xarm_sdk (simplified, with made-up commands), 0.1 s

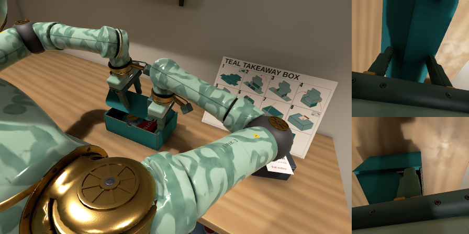R 444 -118 113, 12 10 -99, -99 -4 -12, 0. L 469 9 174, 30 -1 -95, -95 4 -30, 65. Base. Camera 2 -337 523, 75 28 -60, 40 -91 6
right.set_servo_cartesian([443.5, -117.8, 112.8, -173.0, 5.2, -86.9])
right.set_gripper_position(0)
left.set_servo_cartesian([469.4, 8.6, 173.7, -162.7, 0.3, -92.3])
left.set_gripper_position(506)
base.move(0.0, 0.0, 0.0)

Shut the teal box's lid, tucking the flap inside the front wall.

right.set_servo_cartesian([444.0, -117.2, 112.2, -173.2, 5.1, -86.9])
left.set_servo_cartesian([483.5, 8.0, 160.5, -169.7, 0.4, -92.3])
left.set_gripper_position(505)
